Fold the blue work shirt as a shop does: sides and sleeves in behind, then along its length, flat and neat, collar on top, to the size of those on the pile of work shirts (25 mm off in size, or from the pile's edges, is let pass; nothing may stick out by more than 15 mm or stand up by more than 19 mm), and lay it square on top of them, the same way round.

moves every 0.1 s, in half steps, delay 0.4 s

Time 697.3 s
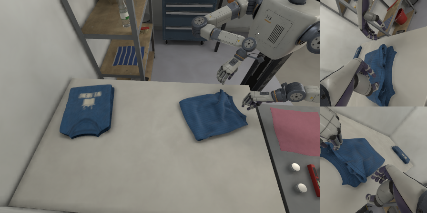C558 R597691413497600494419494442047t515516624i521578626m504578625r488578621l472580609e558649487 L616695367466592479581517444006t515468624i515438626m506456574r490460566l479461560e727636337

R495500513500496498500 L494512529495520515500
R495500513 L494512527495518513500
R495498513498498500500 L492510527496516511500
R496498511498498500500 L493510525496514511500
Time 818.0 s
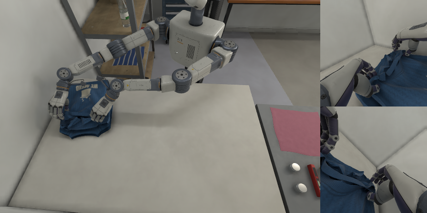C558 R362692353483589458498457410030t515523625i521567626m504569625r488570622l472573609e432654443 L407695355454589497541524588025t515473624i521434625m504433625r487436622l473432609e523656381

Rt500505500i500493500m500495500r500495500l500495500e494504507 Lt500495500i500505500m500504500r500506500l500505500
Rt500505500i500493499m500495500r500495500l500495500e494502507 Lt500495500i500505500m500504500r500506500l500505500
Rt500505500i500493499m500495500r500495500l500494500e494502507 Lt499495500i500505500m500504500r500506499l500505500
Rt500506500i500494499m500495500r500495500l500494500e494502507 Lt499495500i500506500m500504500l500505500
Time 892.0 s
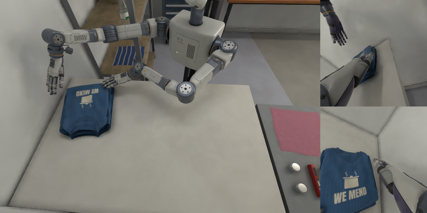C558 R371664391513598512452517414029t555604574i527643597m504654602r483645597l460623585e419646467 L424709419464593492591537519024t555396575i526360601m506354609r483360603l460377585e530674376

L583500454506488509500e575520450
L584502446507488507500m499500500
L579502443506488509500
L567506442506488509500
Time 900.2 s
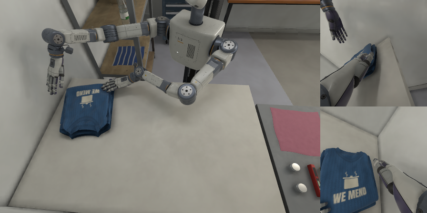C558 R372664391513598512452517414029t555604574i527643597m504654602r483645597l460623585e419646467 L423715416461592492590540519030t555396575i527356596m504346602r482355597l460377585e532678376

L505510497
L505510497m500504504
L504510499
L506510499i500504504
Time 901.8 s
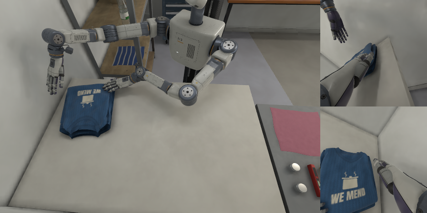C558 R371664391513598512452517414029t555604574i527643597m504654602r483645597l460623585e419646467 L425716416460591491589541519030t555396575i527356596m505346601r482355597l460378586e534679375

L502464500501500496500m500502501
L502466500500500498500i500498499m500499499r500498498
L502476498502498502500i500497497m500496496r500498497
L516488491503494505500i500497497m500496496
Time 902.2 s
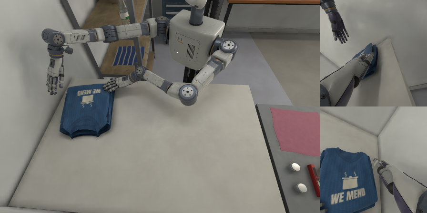C558 R371664391513598512452517414029t555604574i527643597m504654602r483645597l460623585e419646467 L425712415461592492590540520026t555396575i526360600m505350606r482358600l460378586e533677374

L538496485505490507500i500498497e529510477
L560500475507488507500i500498498e548516465
L580500467506488509500i500498498e568524457
L590500459506488509500e581526455
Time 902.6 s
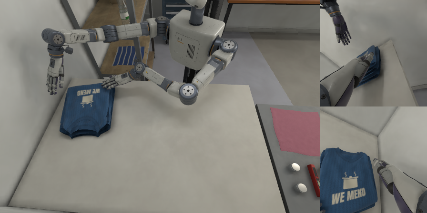C558 R371664391513598512452517414029t555604574i527643597m504654602r483645597l460623585e419646467 L426707415461592492589540521028t555396575i526358599m505348604r482356598l460378585e533675373

L587500454506486509500i501498497e584524460
L575504450506488509500e580522467
L561508449504490509500e575518472
L552512447503490507500i500499498e569516479
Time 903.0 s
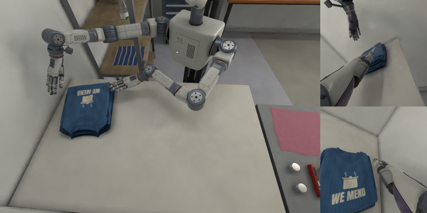C558 R371664391513598512452517414029t555604574i527643597m504654602r483645597l460623585e419646467 L440707409455589492584545530030t555396575i526356597m505347602r482356597l460378585e543678366

L543514448503492507500e566514485
L535514448503494507500i500499498e562508486
L530516451503494507500
L526516454501494504500
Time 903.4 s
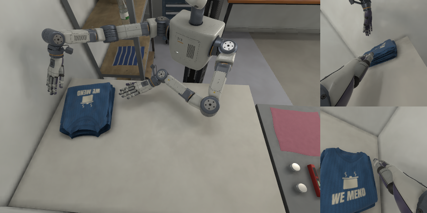C558 R371664391513598512452517414029t555604574i527643597m504654602r483645597l460623585e419646467 L455707399450586491578549539029t555396575i527357598m505347602r482356597l460378585e561683359

L521512459501494504500
L515510464501496504500
L510510469501496504500
L507508477
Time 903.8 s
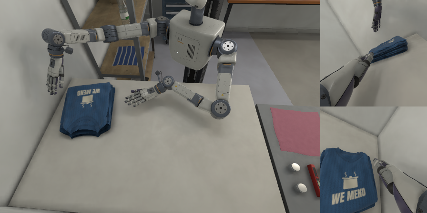C558 R371664391513598512452517414029t555604574i527643597m504654602r483645597l460623585e419646467 L463710388446584491573552544028t555396575i527359600m505347602r482356597l460378585e575686356

hold
hold
hold
hold
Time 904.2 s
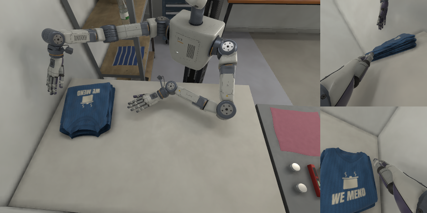C558 R371664391513598512452517414029t555604574i527643597m504654602r483645597l460623585e419646467 L466713380444582489570554547028t555396575i527359600m505347602r482356597l460378585e583688356

R502506498498504502500
R504512499497510504500
R504516499497512505500
R507516497496512507500
R507518497494514507500
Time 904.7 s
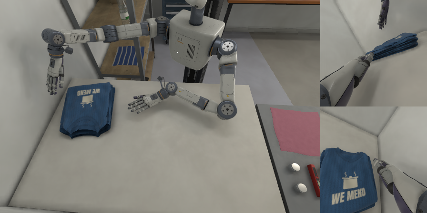C558 R371664391513598512452517414029t555604574i527643597m504654602r483645597l460623585e419646467 L466713380444582489570554547028t555396575i527359600m505347602r482356597l460378585e584688356

R507520495494516507500
R509522496494518509500
R509524494494518509500
R509526494492520509500
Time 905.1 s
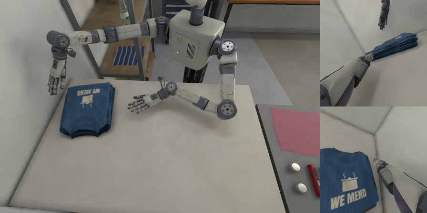C558 R372667391510599509445513418029t555604574i527643597m504654602r483645597l460623585e417650472 L466713380444582489570554547028t555396575i527359600m505347602r482356597l460378585e583688356

R510528492492522511500
R510530490491524513500
R513532488491526513500
R511536486491528514500
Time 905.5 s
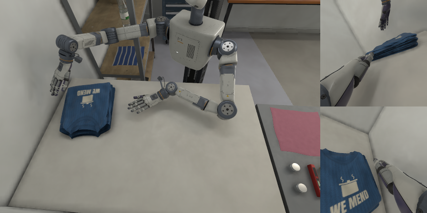C558 R374672389503600502432504426029t555604574i527643597m504654602r483645597l460623585e415656478 L466713380444582489570554547028t555396575i527359600m505347602r482356597l460378585e583688356

R511538486491530514500
R511536484491530514500
R512538482491530514500
R511536478493522513500e507512477
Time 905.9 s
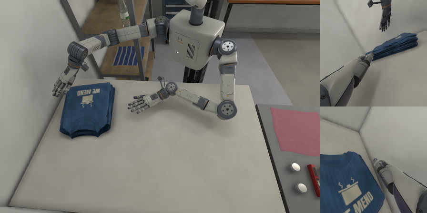C558 R376678387495600497421494439029t555604574i527643597m504654602r483645597l460623585e415660480 L466713380444582489570554547028t555396575i527359600m505347602r482356597l460378585e583688356

R508538473496516509500
R506534469496514509500
R507534467498514508500
R507532467498512508500
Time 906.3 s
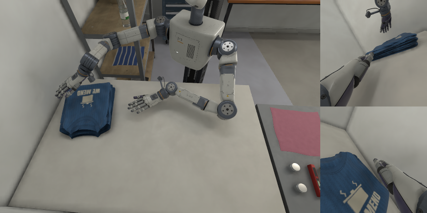C558 R378686384483598492411481459029t555604574i527643597m504654602r483645597l460623585e416666478 L466713380444582489570554547028t555396575i527359600m505347602r482356597l460378585e583688356

R506530471498512508500
R505530476498510508500
R504530480497510505500
R503530486497510505500
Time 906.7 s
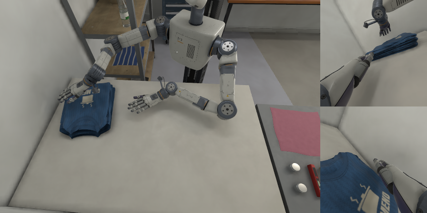C558 R379694377475596492408474470029t555604574i527643597m504654602r483645597l460623585e419669471 L466713380444582489570554547028t555396575i527359600m505347602r482356597l460378585e583688356

R504528491499508506500
R503524495
R502524498500502500500
R500524500
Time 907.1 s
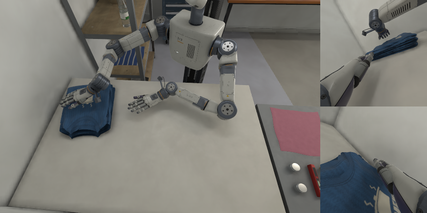C558 R380700372469595492408468478029t555604574i527643597m504654602r483645597l460623585e422672464 L466713380444582489570554547028t555396575i527359600m505347602r482356597l460378585e583688356

R500522500
R502520500
R502518500
R500516498
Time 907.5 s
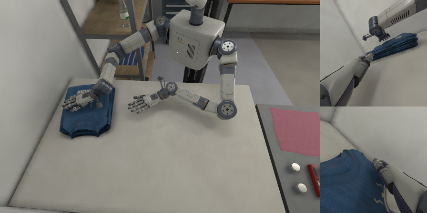C558 R380706370467594493408466482029t555604574i527643597m504654602r483645597l460623585e424675462 L466713380444582489570554547028t555396575i527359600m505347602r482356597l460378585e583688356

R500514500
R502510500
hold
hold
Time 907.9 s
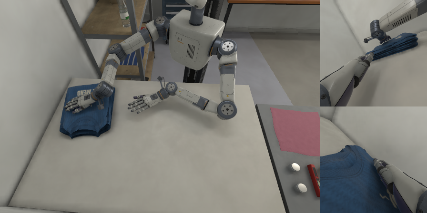C558 R381710370467594493408466482029t555604574i527643597m504654602r483645597l460623585e424677462 L466713380444582489570554547029t555396575i527359600m505347602r482356597l460378585e583688356

hold
R498504500
R498510500
R500514500
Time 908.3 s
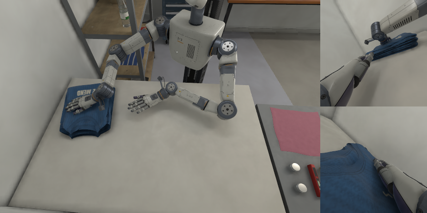C558 R381712370467594493408466482030t555604574i527643597m504654602r483645597l460623585e425678462 L466713380444582489570554547029t555396575i527358600m505347602r482356597l460378585e583688356

R500516500m500499501
R500516500500500500500r500499501
R500514500
R500512500t501500500
R500514500i500498502m500498502r500498502l500500499
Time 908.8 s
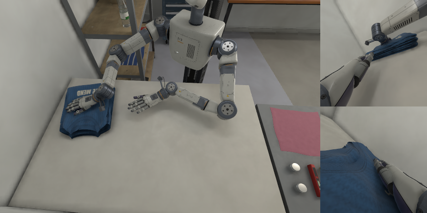C558 R381714370467594493408466482030t555604574i527644596m504654601r483646596l460623585e425679462 L466713380444582489570554547029t555396575i527358599m505347602r482356597l460378585e583688356

R500514500i500498503r500497503l500500499
R500516500m500497503l500500499
Ri500497504l500499499
R502516500m500497504r499496504l500499499
